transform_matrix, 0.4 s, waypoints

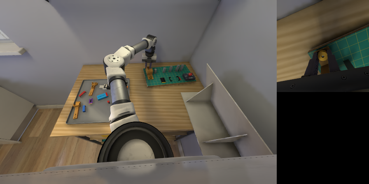R 882 -126 42, 0 0 -100, -13 -99 0, 23. Base. Head -3 54. Camera 243 -4 571, 58 -3 -81, -6 -100 0
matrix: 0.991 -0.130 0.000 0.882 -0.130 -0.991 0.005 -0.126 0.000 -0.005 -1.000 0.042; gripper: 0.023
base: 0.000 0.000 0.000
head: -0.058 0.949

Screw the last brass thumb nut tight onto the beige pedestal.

matrix: 0.440 -0.898 0.008 0.883 -0.898 -0.440 0.011 -0.125 -0.006 -0.012 -1.000 0.041; gripper: 0.000
head: -0.065 0.939
